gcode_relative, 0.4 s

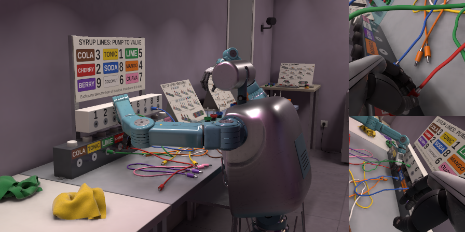R 424 -368 288, 8 17 -98, 57 80 19, 24, tips 15 27 124, 24 67 125, 6 66 125. L 645 89 62, 19 15 -97, -7 99 14, 9, tips 16 -35 124, 24 -60 126, 7 -59 125. Base. Camera -332 1569 520, 44 -88 -18, -90 -44 0

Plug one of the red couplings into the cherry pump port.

T1 G91 G1 X0.0 Y0.0 Z0.0 A0.0 B0.0 C0.0 S24.4
T2 G91 G1 X3.1 Y-0.3 Z-0.2 A0.0 B0.0 C0.0 S0.0
